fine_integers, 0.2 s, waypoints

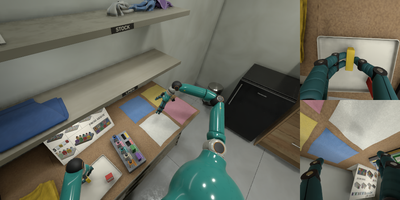R 600 -252 158, 33 41 -85, -79 62 0, 126, tips 0 -75 146, 12 74 147, -12 74 147. L 522 406 62, 15 2 -99, 14 -99 0, 14, tips 0 15 145, 12 -15 147, -12 -16 146. Base. Camera 114 325 949, 50 -51 -70, -68 -74 5
59982,-25244,15842,-11453,23610,3271,12610,0,-7488,14559,1152,7363,14674,-1151,7363,14674,52173,40564,6235,-31144,-2255,-2349,1369,0,1549,14525,1151,-1478,14667,-1152,-1582,14637,0,0,0

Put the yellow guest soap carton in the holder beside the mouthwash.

59979,-25273,15841,-11452,23608,3270,12610,0,-7487,14560,1151,7360,14675,-1151,7360,14675,52173,40564,8636,-31144,-2253,-2350,15,0,791,14223,1151,-828,14427,-1152,-983,14436,1,8,0
